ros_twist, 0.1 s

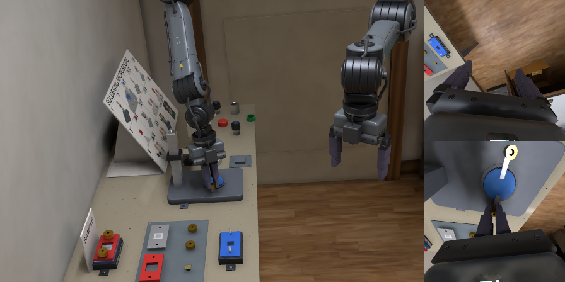R 383 -134 51, 12 17 -98, -83 55 -1, 12. L 479 360 314, 0 0 -100, 0 100 0, 94. Base. Camera 1498 827 1027, -66 -56 -49, -60 79 -10

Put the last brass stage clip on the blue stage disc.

right_twist: {linear: {x: 0.003, y: -0.002, z: -0.022}, angular: {x: 0.00, y: 0.00, z: 0.00}}
right_gripper: {position: 0.000}
left_twist: {linear: {x: 0.000, y: 0.000, z: 0.000}, angular: {x: 0.00, y: 0.00, z: 0.00}}
left_gripper: {position: 0.094}
cmd_vel: {linear: {x: 0.000, y: 0.000}, angular: {z: 0.00}}
